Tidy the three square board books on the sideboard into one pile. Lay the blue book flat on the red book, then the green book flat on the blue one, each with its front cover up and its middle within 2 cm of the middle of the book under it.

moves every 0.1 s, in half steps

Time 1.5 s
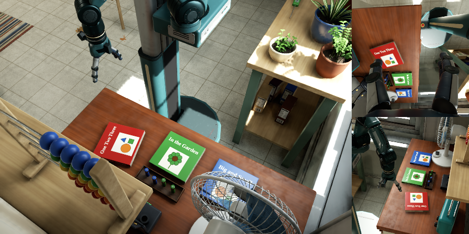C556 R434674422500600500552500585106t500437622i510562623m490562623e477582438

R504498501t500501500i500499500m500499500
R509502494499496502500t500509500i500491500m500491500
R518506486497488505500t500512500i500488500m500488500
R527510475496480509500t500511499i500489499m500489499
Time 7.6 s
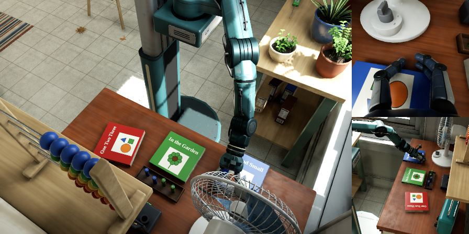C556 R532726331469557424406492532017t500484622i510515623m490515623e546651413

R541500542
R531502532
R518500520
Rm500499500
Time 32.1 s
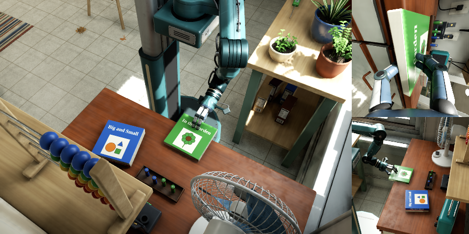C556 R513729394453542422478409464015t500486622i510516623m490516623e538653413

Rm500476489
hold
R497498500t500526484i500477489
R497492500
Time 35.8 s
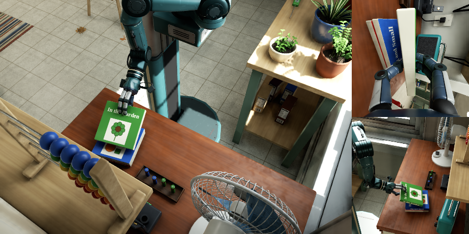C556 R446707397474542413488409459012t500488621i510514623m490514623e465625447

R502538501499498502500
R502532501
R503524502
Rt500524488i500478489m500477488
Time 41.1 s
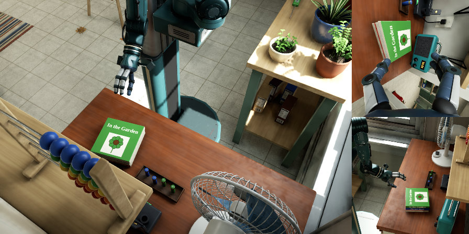C556 R449685404478559422484419443078t500453622i510546623m490546623e477596448

hold
hold
hold
hold
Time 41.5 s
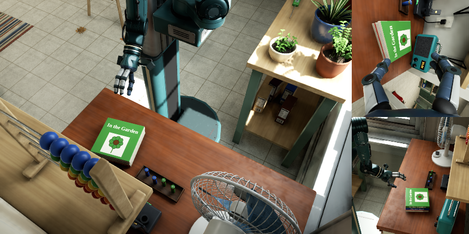C556 R449685404478559422484419443078t500453622i510546623m490546623e477596448

hold
hold
hold
hold
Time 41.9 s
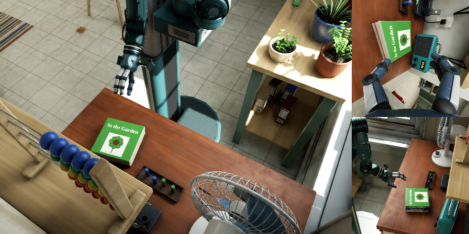C556 R449685404478559422484419443078t500453622i510546623m490546623e477596449

done
